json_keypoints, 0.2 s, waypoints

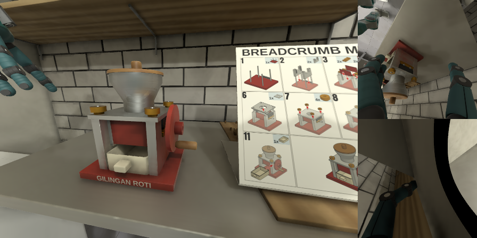R 271 -550 240, 42 85 32, -81 19 56, 0, tips 0 -7 144, 12 5 146, -12 8 147. L 542 161 193, 7 -42 -91, 98 18 -1, 126, tips 0 75 146, 12 -74 146, -12 -74 147. Base. Head -20 14. Camera 196 -32 185, 91 -33 -24, -34 -94 0
{"right": {"points": [220.8, -651.9, 201.8, 279.4, -552.0, 234.7, 263.2, -548.2, 245.8], "thumb": [0.0, -7.1, 144.3], "index": [11.5, 5.0, 145.9], "middle": [-11.5, 7.7, 146.8]}, "left": {"points": [533.6, 210.7, 302.0, 613.9, 173.7, 192.8, 470.2, 147.4, 193.7], "thumb": [0.0, 75.2, 145.9], "index": [11.5, -73.9, 146.2], "middle": [-11.5, -74.4, 146.5]}, "base": [0.0, 0.0, 0.000], "head": [-0.349, 0.245]}

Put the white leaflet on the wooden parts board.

{"right": {"points": [221.0, -651.2, 199.4, 279.6, -551.5, 233.1, 263.4, -547.8, 244.3], "thumb": [0.0, 20.0, 127.4], "index": [11.5, -14.0, 136.5], "middle": [-11.5, -23.3, 124.8]}, "left": {"points": [533.4, 210.8, 302.0, 613.8, 173.8, 192.9, 470.1, 147.5, 193.7], "thumb": [0.0, 75.2, 145.7], "index": [11.5, -74.0, 146.1], "middle": [-11.5, -74.5, 146.1]}}
